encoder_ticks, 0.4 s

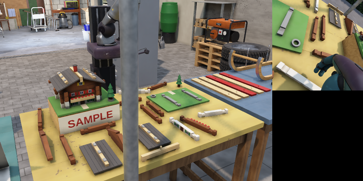R joints -37 39 -18 139 22 -18 20, 361 68 74, -16 5 -99, 94 -31 -17, 43, tips 15 18 124, 24 75 125, 6 75 125, -10 40 66, -22 39 60. Torso joints 791. Base. Camera 1680 -484 616, -85 36 -38, 40 92 0
1629,2486,1840,3630,2303,1843,2273,43,15,18,124,24,75,125,6,75,125,-10,40,66,-22,39,60,791,0,0,2048

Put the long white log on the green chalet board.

1622,2506,1850,3625,2313,1831,2282,43,15,18,124,24,76,125,6,75,125,-10,41,66,-21,39,59,791,0,0,2048
